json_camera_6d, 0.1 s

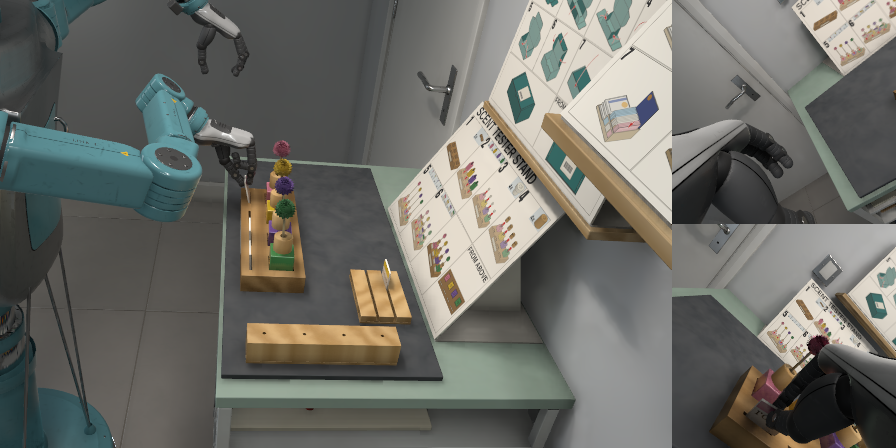R -178 -87 1319, 19 85 49, 98 -18 -8, 0, tips 15 40 124, 16 54 125, 7 44 63. L -251 -338 1460, -14 84 52, -95 4 -32, 50, tips 15 -14 124, 24 -79 125, 6 -79 125. Base. Camera 715, 13 -85 -52
{"right": {"position": [-0.178, -0.087, 1.319], "rotation": [-0.016, -0.497, 0.868, 0.981, -0.176, -0.082], "gripper": 0.000, "thumb": [0.015, 0.040, 0.124], "index": [0.016, 0.054, 0.125], "middle": [0.007, 0.044, 0.063]}, "left": {"position": [-0.251, -0.338, 1.460], "rotation": [0.285, 0.534, -0.796, -0.948, 0.036, -0.315], "gripper": 0.050, "thumb": [0.015, -0.014, 0.124], "index": [0.024, -0.079, 0.125], "middle": [0.006, -0.079, 0.125]}, "base": [0.000, 0.000, 0.000]}

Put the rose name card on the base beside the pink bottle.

{"right": {"position": [-0.175, -0.088, 1.320], "rotation": [-0.017, -0.491, 0.871, 0.992, -0.117, -0.047], "gripper": 0.000, "thumb": [0.016, 0.047, 0.122], "index": [0.017, 0.047, 0.123], "middle": [0.007, 0.044, 0.063]}, "left": {"position": [-0.251, -0.338, 1.460], "rotation": [0.285, 0.534, -0.796, -0.948, 0.036, -0.316], "gripper": 0.050, "thumb": [0.016, -0.014, 0.124], "index": [0.024, -0.080, 0.125], "middle": [0.006, -0.078, 0.125]}, "base": [0.000, 0.000, 0.000]}
